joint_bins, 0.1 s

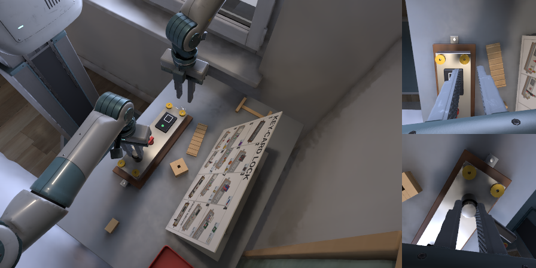R joints 62 30 -98 126 -123 88 -15, 392 -89 98, 0 0 -100, -92 -40 0, 24. L joints 103 27 -133 129 74 -54 -159, 433 144 176, 0 0 -100, 99 14 0, 28. Torso joints 776. Base. Camera 704 -260 852, -20 41 -89, 85 52 5

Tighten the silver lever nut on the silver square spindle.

120 128 136 129 124 135 169 30 128 128 128 128 128 128 128 57 128 128 128 128
